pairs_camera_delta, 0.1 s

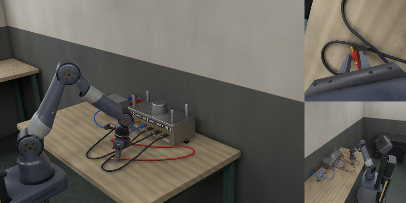R -170 273 1860, -19 90 40, 16 -37 92, 29. Base. Camera 938, -6 -93 -36

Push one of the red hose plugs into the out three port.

position x=+0 y=+2 z=+0 rotation rx=+0.0 ry=+0.2 rz=+0.1 grip=-29 | base forward=+0 left=+0 turn_left=+0.0
